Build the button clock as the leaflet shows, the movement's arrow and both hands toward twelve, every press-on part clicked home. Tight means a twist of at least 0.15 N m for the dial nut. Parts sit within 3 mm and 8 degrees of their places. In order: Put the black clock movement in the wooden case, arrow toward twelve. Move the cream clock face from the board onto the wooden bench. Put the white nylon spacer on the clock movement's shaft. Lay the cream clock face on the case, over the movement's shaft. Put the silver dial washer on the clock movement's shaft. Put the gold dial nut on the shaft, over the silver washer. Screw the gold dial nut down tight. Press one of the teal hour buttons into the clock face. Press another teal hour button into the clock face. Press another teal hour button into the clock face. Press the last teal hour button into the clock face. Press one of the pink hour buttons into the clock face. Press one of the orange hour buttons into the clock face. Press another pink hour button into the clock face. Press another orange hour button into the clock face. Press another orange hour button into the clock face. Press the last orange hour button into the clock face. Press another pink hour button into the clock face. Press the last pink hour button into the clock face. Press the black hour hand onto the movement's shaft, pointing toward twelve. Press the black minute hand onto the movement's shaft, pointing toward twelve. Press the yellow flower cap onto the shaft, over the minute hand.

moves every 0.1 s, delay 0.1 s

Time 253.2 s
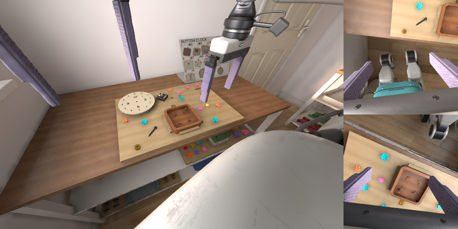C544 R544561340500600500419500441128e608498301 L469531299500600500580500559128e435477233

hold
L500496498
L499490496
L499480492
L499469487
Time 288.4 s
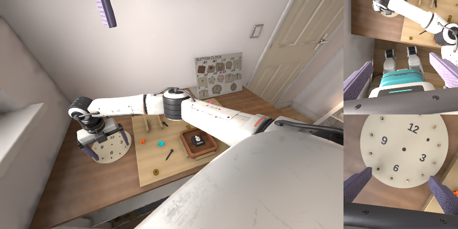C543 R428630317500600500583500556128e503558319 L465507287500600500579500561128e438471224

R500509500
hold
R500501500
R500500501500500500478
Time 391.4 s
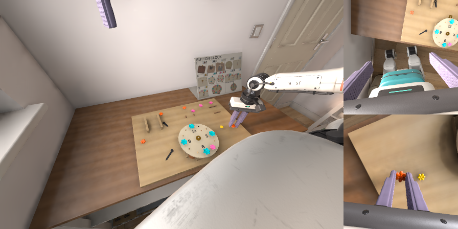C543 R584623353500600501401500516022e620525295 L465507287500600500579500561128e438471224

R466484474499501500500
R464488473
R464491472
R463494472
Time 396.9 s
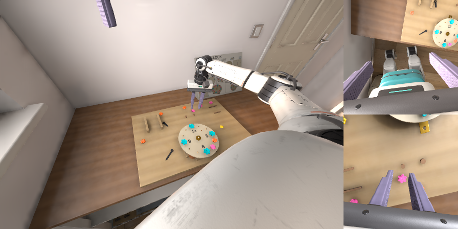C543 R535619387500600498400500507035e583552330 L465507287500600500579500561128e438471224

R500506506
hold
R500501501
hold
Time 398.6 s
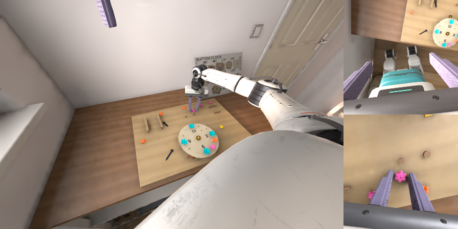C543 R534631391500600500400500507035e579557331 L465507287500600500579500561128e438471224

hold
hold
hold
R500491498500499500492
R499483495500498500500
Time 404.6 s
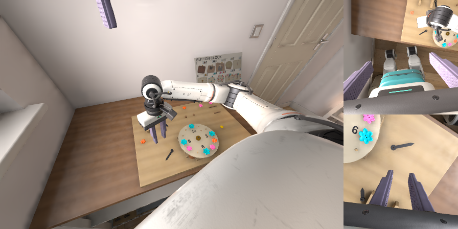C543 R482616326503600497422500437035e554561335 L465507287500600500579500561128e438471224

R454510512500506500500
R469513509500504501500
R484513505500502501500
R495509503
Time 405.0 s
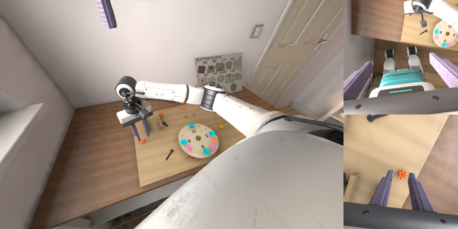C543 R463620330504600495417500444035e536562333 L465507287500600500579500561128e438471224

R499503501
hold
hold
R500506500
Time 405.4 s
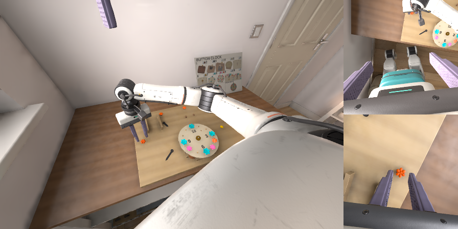C543 R462622331503600495417500444035e534563333 L465507287500600500579500561128e438471224

R499512500
R500516500
R500517500
R500513500
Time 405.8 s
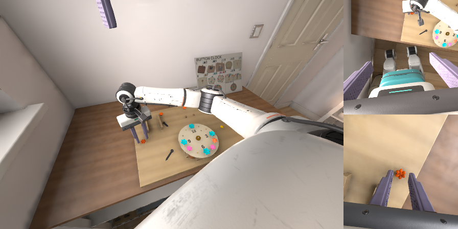C543 R462627331503600495417500444035e535565332 L465507287500600500579500561128e438471224

R500507500
R500503500
hold
hold
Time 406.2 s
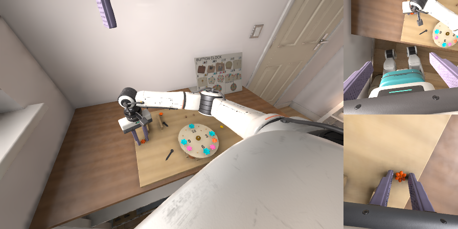C543 R462631331503600495417500444035e535566332 L465507287500600500579500561128e438471224

R500500500500500500480
hold
hold
hold
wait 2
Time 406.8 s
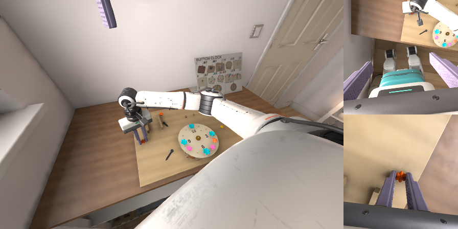C543 R462631331503600495417500444022e535566332 L465507287500600500579500561128e438471224

R500500500500500500492
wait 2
R502491500
R506482498
R521477494500498500500
R537477490500496500500
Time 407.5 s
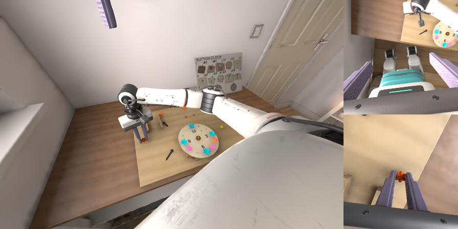C543 R464625330503600496417500444022e536565332 L465507287500600500579500561128e438471224

R547480487500494500500
R551486485499494499500
R552490485499494499500
R553492485499494499500
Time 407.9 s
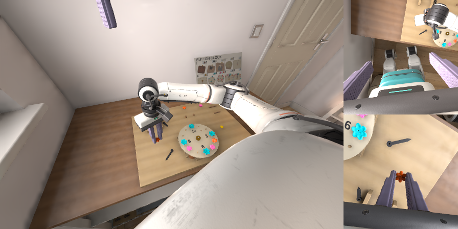C543 R485617325502600497422500437022e555562335 L465507287500600500579500561128e438471224

R553495484499494499500
R553496484499494499500
R554498484499494499500
R553500485499494499500
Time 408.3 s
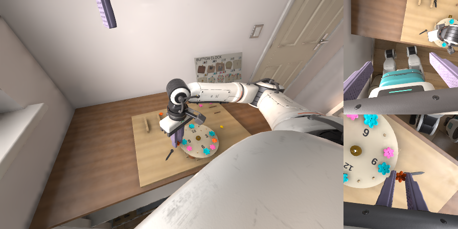C543 R508615318502600497429500430022e578557331 L465507287500600500579500561128e438471224

R547502486499494499500
R539505489499495499500
R524508493
R510509497500499499500
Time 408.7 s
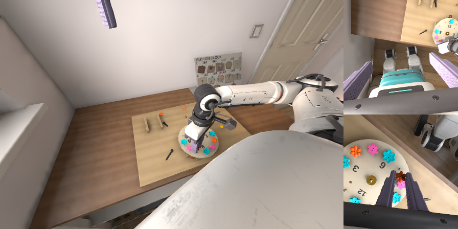C543 R528616313503600497434500425022e599548321 L465507287500600500579500561128e438472224

R503506499
hold
hold
R499502500
R499503501
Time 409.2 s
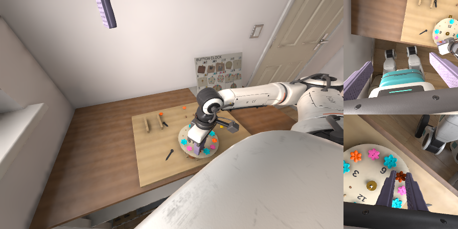C543 R529619312504600497435500424022e601547320 L465507287500600500579500561128e438471224

R499504500
R500505500
R500506500
R500507500
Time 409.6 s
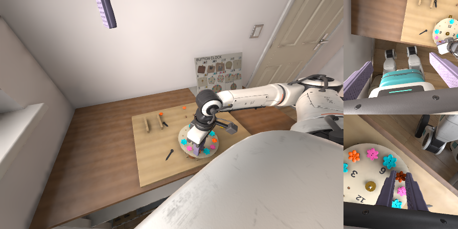C543 R529620312504600497435500424022e601548320 L465507287500600500579500561128e438471224

R500507500
R500506500
R500506500
hold
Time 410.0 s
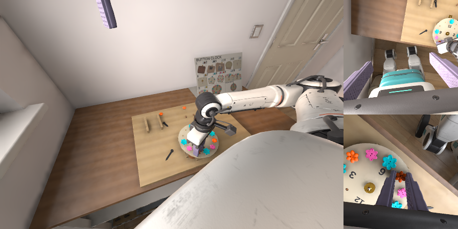C543 R529622313504600497435500424022e601549320 L465507287500600500579500561128e438471224

R500503500
R500500500
R500498500
R500497500
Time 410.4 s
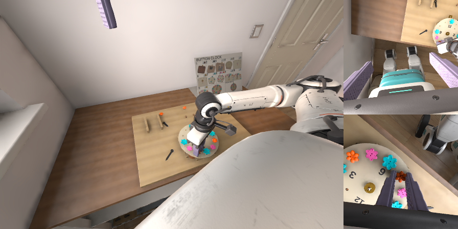C543 R529622312504600497435500424022e601549320 L465507287500600500579500561128e438472224

R500497500
hold
hold
R500500500
R500502500500500500510
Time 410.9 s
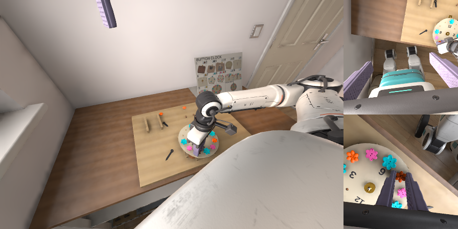C544 R529621312504600496434500425022e601548319 L465506288500600500580500560128e437471226

R500501500500500500509
hold
hold
R500500500
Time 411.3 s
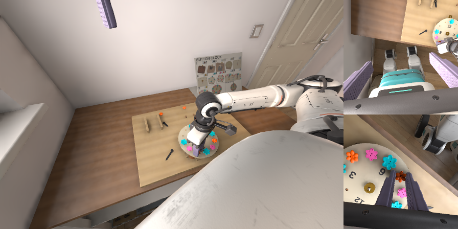C543 R529622312504600496435500424032e601548320 L465507287500600500579500561128e438471224

hold
R500499500
R500494500
R498488503500501500500
R492486512501506500500
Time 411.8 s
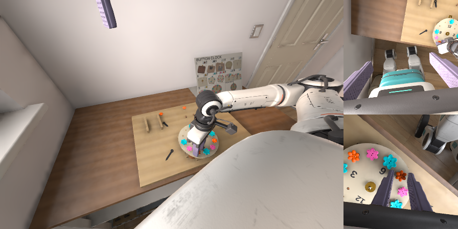C543 R529620312504600496435500424031e601548320 L465507287500600500579500561128e438471224

R485487523501512500504
R478491533500517501500
R474494539500520501500
R473496541501521500500
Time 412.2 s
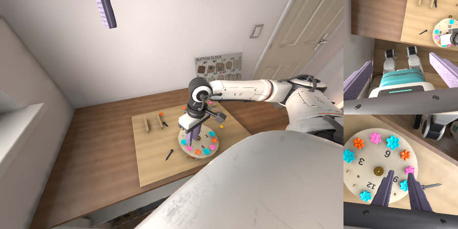C543 R521615324503600496420500439031e596550323 L465507287500600500579500561128e438471224

R472498541502521500500
R472500542502521501500
R473501542502521501500
R472502542502521501500
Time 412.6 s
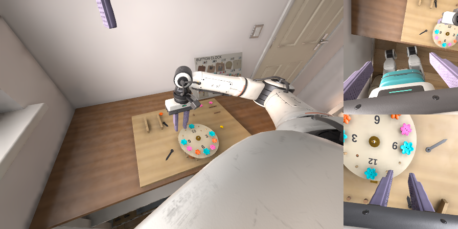C543 R508614343501600496405500468035e583555330 L465507287500600500579500561128e438471224

R472503542502521500500
R472503542502521500500
R473504542502521500500
R473506542502521500500
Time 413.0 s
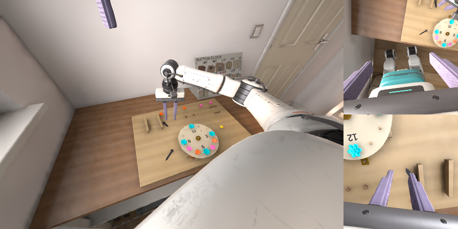C543 R496615361500600497400500501035e567558334 L465507287500600500579500561128e438471224

R473507542503521500500
R474509539503519500500
R478510534503517500500
R486511523503511500500
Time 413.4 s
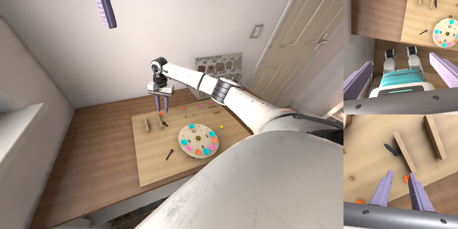C543 R484619378500600498405501531035e547557336 L465507287500600500579500561128e438471224

R493510513502505501500
R498507506502502501500
hold
hold
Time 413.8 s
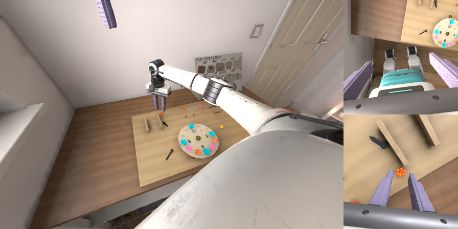C543 R481622383500600500408500539035e540557335 L465507287500600500579500561128e438471224

R500500500500500500500
hold
hold
R500505501
R500511501
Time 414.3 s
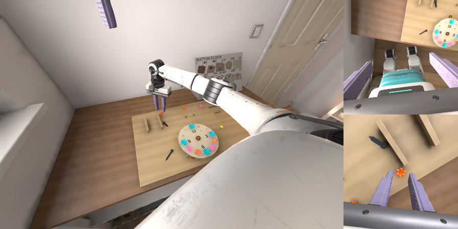C543 R481622383500600500408500539035e540557335 L465507287500600500579500561128e438471224

R500516501500501500500
R500517501
R500513500
R500508500
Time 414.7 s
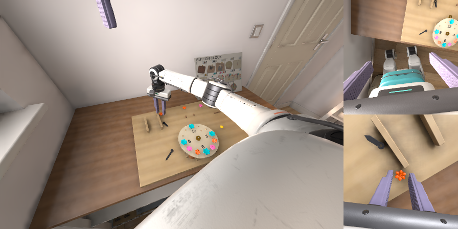C543 R481629383500600500408500539035e539559335 L465507287500600500579500561128e438471224

R500504500
hold
hold
R500500501500500500480
hold
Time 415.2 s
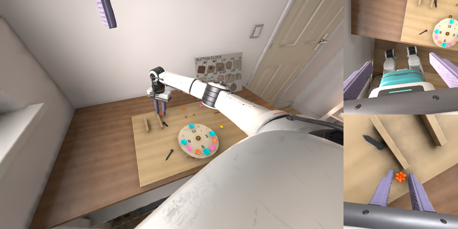C543 R481631383500600500408500539035e539560334 L465507287500600500579500561128e438471224

R500499500
hold
hold
hold
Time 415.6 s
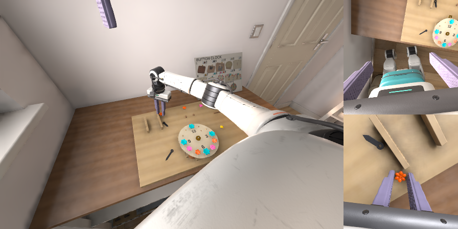C543 R481631383500600500408500539022e538560334 L465507287500600500579500561128e438471224

hold
R500500500500500500492
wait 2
R500492500
R501483499
R504476495
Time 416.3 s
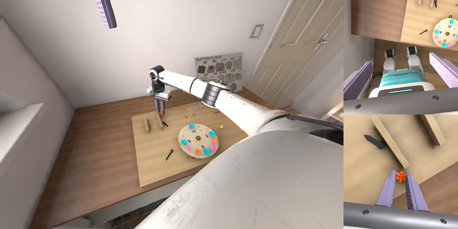C544 R482628384500600500409500541022e539559334 L465507288500600500580500560128e437471225

R507475489500499500500
R515478476500497500500
R523484464499495500500
R528489458498494499500
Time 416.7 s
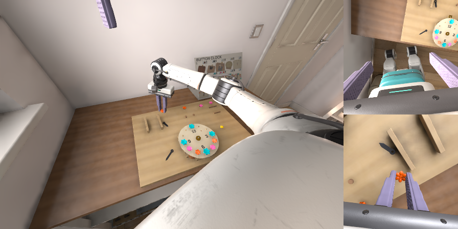C544 R488618376499600502407499538022e549557336 L465507288500600500580500560128e437471226

R529493456498494499500
R529496456498495500500
R529498456498495500500
R529500456499494499500
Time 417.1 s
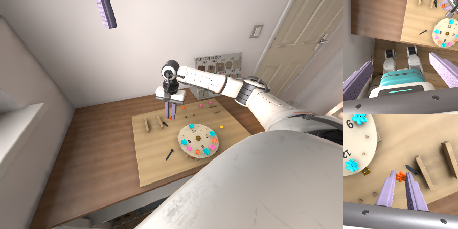C543 R499615356499600501404499528022e569558334 L465507287500600500579500561128e438472224

R528501456499494499500
R525503461498495500500
R520506469498497500500
R512509481499498499500
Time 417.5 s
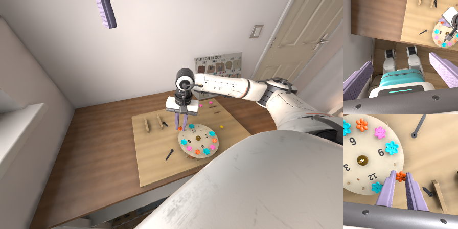C543 R511616339499600501402499520022e584556329 L465507287500600500579500561128e438472224

R505509492
R501506498
R500502500
hold
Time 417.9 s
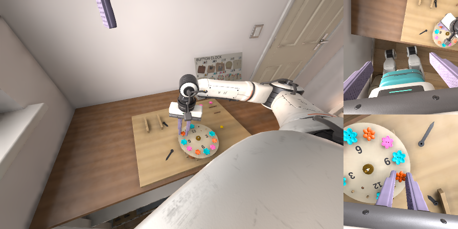C543 R514619335500600500402500519022e588555327 L465507287500600500579500561128e438471224

hold
R499502500
R499504500
R500505500
R500505500
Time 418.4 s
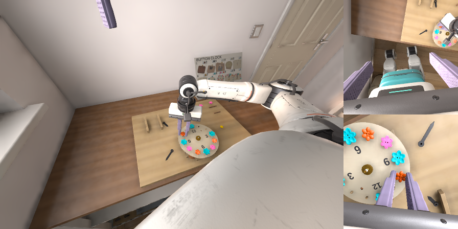C543 R513620335500600500402500519022e588556327 L465507287500600500579500561128e438471224

R500506500
R500506500
R500507500
R500507500
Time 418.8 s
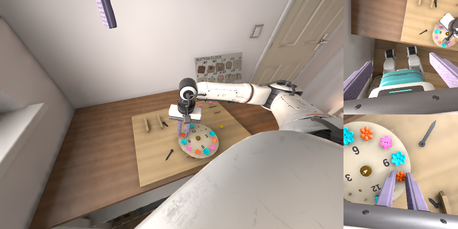C543 R513622335500600500402500519022e588557327 L465507287500600500579500561128e438471224

R500506500
R500505500
R500503500
R500500500
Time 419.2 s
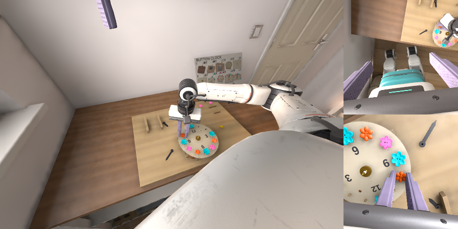C543 R513622335500600500402500519022e588557327 L465507287500600500579500561128e438472225

R500498500
R500497500
hold
hold
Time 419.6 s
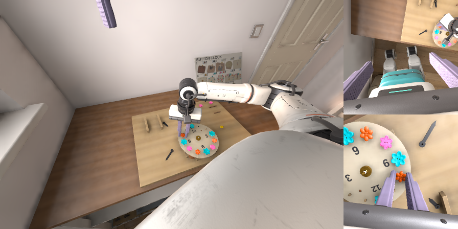C544 R514622335500600500402500521022e588556326 L465506288500600500580500560128e437471225

hold
R500500500
R500501500500500500510
R500501500500500500509
hold
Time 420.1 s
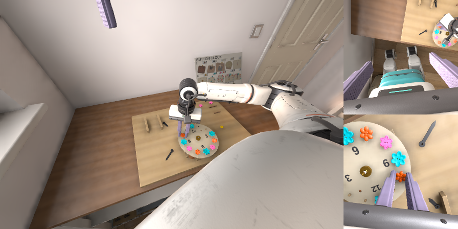C543 R513622335500600500402500519022e588557327 L465507287500600500579500561128e438471224

hold
R500499500
R500494501
R501488503500501500500
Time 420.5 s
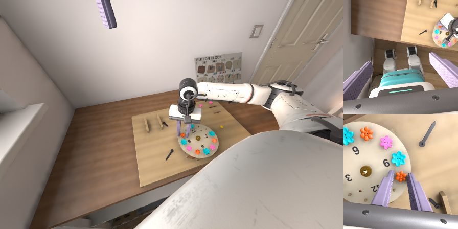C543 R513622335500600500402500519031e588557327 L465507287500600500579500561128e438471224

R503487515500504500500
R504489529500508500504
R504493540500511500500
R505496547500513500500
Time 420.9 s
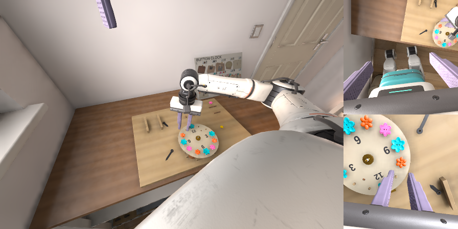C543 R515616344500600500404500528031e588555327 L465507287500600500579500561128e438471224

R506499549500514500500
R506500550500514500500
R506501550501514500500
R506503550501514500500
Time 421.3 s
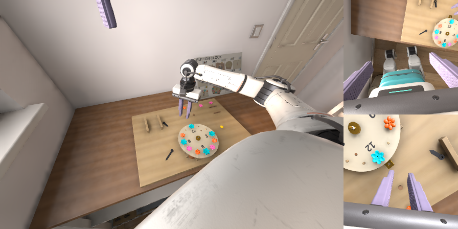C543 R517616366500600499412500548033e583555330 L465507287500600500579500561128e438471224

R506505550501514500500
R506506550502513499500
R505508547502513499500
R504509542502512500500
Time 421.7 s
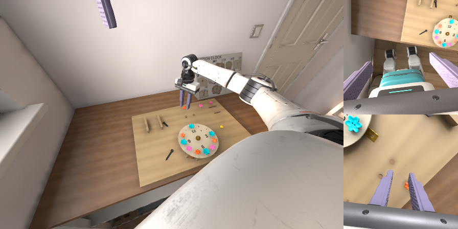C543 R519618388500600499424501565035e572556334 L465507287500600500579500561128e438471224

R503509529502507500500
R502509515502503500500
R501506506
hold
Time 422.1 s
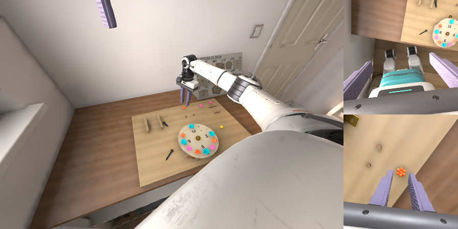C543 R521622398500600499431500572035e562555336 L465507287500600500579500561128e438471224

hold
hold
R500506500
R500512500
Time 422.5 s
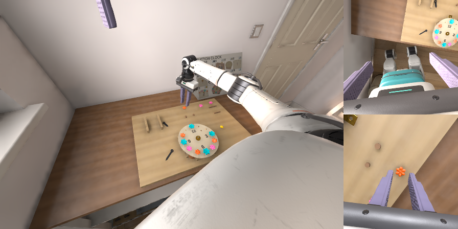C543 R520622399500600500431500572035e562556336 L465507287500600500579500561128e438471224

R500516500
R499517500
R499513500
R500508500
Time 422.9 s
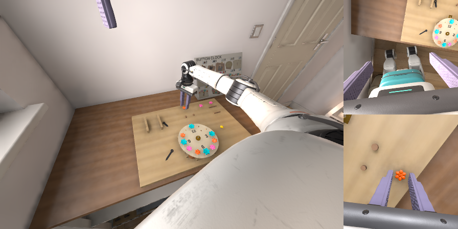C543 R520629399500600500431500572035e561558335 L465507287500600500579500561128e438471224

R500504500
hold
hold
R500499500500500500480
hold
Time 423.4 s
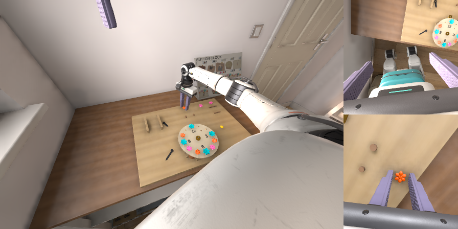C543 R520631399500600500431500572035e561559335 L465507287500600500579500561128e438471224

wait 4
R500500500500500500492
hold
hold
R501492499
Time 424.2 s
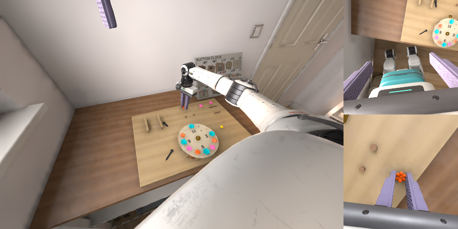C543 R520631399500600500431500572022e561559335 L465507287500600500579500561128e438471224

R501484496500501500500
R505477484500504500500
R510474470499508500500
R513478460499510500500
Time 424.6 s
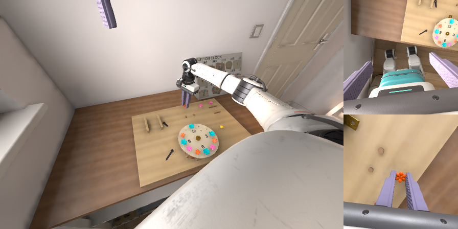C544 R523623394500600501435499576022e567557334 L465507288500600500580500560128e437471225

R514485454499511500500
R515490452498512500500
R515493451498513500500
R516496451498513500500
